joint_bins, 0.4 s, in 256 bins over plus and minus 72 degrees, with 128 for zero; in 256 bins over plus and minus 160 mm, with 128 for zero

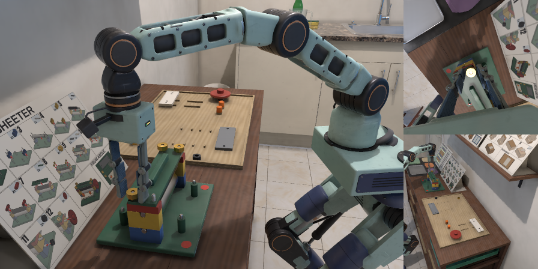R joints -24 53 -2 42 2 85 140, 637 266 144, 1 0 -100, 89 -46 0, 37. Torso joints 239. Base. Camera 552 863 548, -9 -90 -44, -100 10 -1

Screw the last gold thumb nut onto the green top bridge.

128 128 128 125 128 132 128 68 128 128 128 128
